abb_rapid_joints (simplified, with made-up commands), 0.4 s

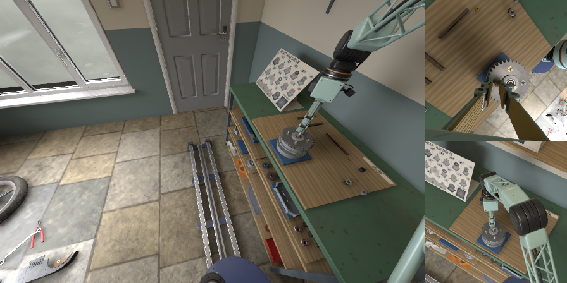R joints -32 38 90 2 62 108, 683 416 149, -16 -6 -98, -96 -22 17, 19. Torso joints 42. Camera 25 272 647, 38 52 -77, 81 -59 0
MoveAbsJ [-31.7,37.8,90.2,2.2,62.0,107.6], v10, fine, tool0;
g_MoveTo 19.2;
Set_torso [41.9];

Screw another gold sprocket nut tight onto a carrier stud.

MoveAbsJ [-31.6,37.8,90.2,2.3,61.9,69.9], v10, fine, tool0;
